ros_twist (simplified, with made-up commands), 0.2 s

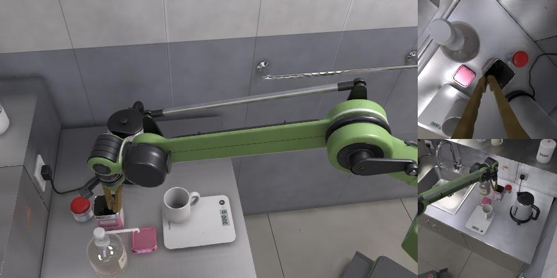R 546 -895 146, 1 -12 -99, 11 -99 12, 1. Camera 875 -326 1145, -53 -39 -76, -61 80 2

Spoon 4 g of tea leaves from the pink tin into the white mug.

twist: {linear: {x: -0.001, y: 0.006, z: -0.017}, angular: {x: -0.44, y: -0.04, z: 0.00}}
gripper: {position: 0.000}
